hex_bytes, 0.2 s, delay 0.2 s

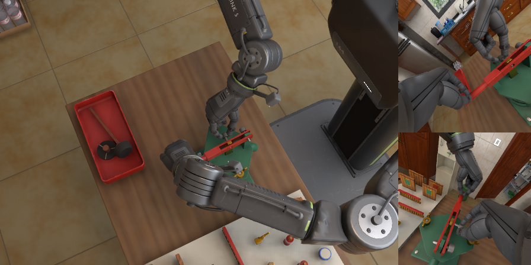R 34 924 390, 11 95 -29, -94 1 -34, 1, tips 14 31 104, 14 52 105, 5 38 53, -8 36 47, -18 35 43. L -53 917 314, 0 100 0, 46 0 -89, 0, tips 13 -33 103, 14 -45 105, 6 -37 56, -8 -35 50, -18 -34 45. Base. Camera 1148, -2 92 39, 100 3 0

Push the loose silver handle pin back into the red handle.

8297F8816800800800FFF800800800800800800800800800800800800800800800800800800800800800FFF800800800800800800800800800800800800800800800800800800
